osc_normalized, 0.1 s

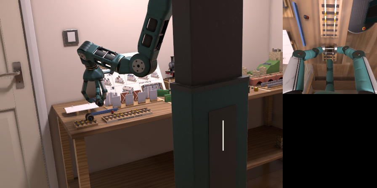R 444 181 113, 0 0 -100, -84 55 1, 40, tips 0 -31 152, 26 15 153, -21 12 150. Base. Camera -787 611 436, 85 -46 -24, -49 -87 -7

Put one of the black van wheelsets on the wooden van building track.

[-0.009, -0.149, -0.065, 0.004, 0.000, -0.014, 0.66, 0.000, 0.000, 0.000, 0.000, 0.000, 0.000, 0.000, 0.000, 0.000, 0.000, 0.000, 0.000]
